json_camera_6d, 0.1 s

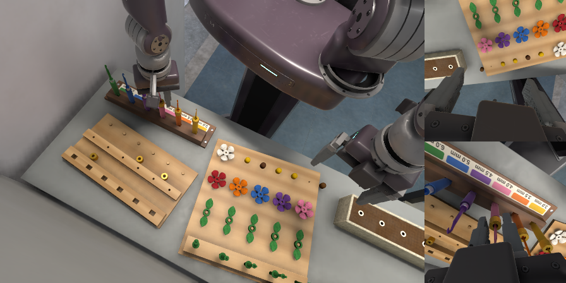R -135 -106 635, -10 40 91, 97 -17 18, 24. L 243 68 456, -9 41 91, -71 -67 23, 94. Base. Camera 663, 10 -41 -91
{"right": {"position": [-0.135, -0.106, 0.635], "rotation": [-0.228, -0.899, 0.373, 0.969, -0.171, 0.180], "gripper": 0.024}, "left": {"position": [0.243, 0.068, 0.456], "rotation": [-0.700, 0.619, -0.357, -0.708, -0.667, 0.231], "gripper": 0.094}, "base": [0.000, 0.000, 0.000]}

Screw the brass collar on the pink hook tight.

{"right": {"position": [-0.135, -0.106, 0.635], "rotation": [-0.687, -0.688, 0.235, 0.721, -0.603, 0.341], "gripper": 0.024}, "left": {"position": [0.242, 0.069, 0.456], "rotation": [-0.700, 0.619, -0.357, -0.708, -0.667, 0.232], "gripper": 0.094}, "base": [0.000, 0.000, 0.000]}
